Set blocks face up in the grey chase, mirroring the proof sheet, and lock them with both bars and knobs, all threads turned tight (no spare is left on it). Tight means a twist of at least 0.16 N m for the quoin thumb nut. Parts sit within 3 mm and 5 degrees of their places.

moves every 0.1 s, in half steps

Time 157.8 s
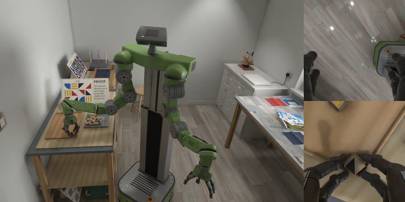C529 R364756573501600500578499562022t518481647i518519646m482519646r482481647e438705590 L580731441500600500415500553126t518574647i518426647m482426647r482574647e556690511

R500514502t500505500i500496500m500495500r500506499
Rt500505500i500496500r500506500
R502502502t500505500i500496500m500495500
Rt500505500i500495500m500495500r500504500
Rt500505500m500495500r500505500
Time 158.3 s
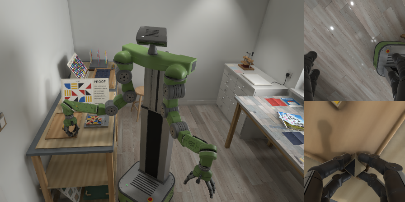C529 R364757572500600500579500562010t518488647i518514647m482513647r482487647e438706590 L580731441500600500415500553126t518574647i518426647m482426647r482574647e556690511

Rt500499500i500498500m500501500r500505500
Rt500503498i500496498m500495498r500504498
Rt500507497i500490496m500489496r500509496
Rt500511495i500485494m500483493r500513494
R503498504i500486494m500485493r500513494
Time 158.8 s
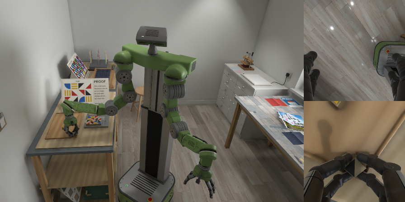C529 R364757572500600500579500562006t519490646i518511646m482511646r482489646e438706590 L580731441500600500415500553126t518574647i518426647m482426647r482574647e556690511

R503478504
R501454504m500487494r500513494
R505450507500502498500
R510460513499506496500
R513478522499512492500
